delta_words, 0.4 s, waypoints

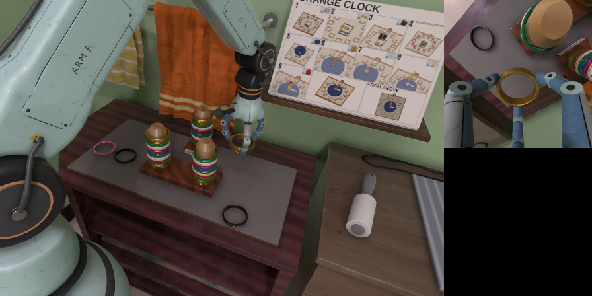R 98 473 643, 1 100 1, -4 -1 100, 68, tips 0 -43 147, 36 20 147, -36 21 146. Base. Camera 1411, 5 62 79, 100 -8 0

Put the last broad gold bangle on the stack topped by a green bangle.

R left 81 up 36 near 12 tipaway 0 close 15t500508499i489494498m511494498 B501500500
